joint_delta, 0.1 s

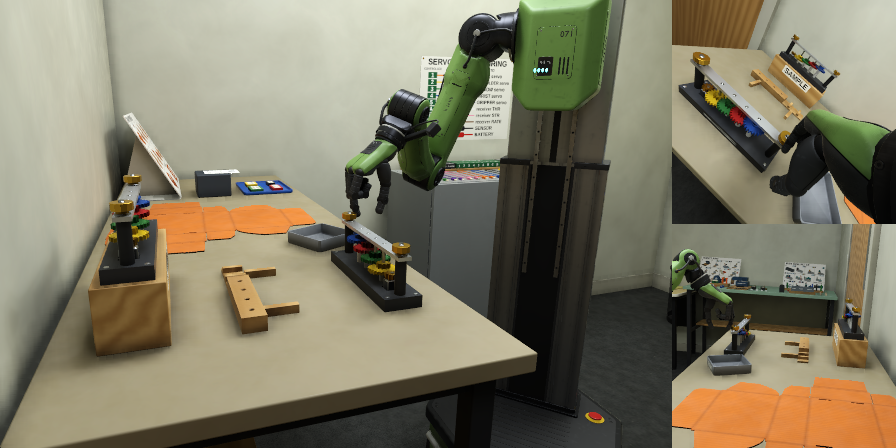R joints 6 19 125 -98 33, 463 -274 102, 0 -1 -100, 87 -48 0, 24, tips 15 20 124, 16 74 125, 6 44 74, -10 40 66. Torso joints 715. Base. Camera 1329 149 312, -84 -48 -24, -50 87 0

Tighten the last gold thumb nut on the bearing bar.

R500509498495521507t500500500i499514500m500500499r500500500
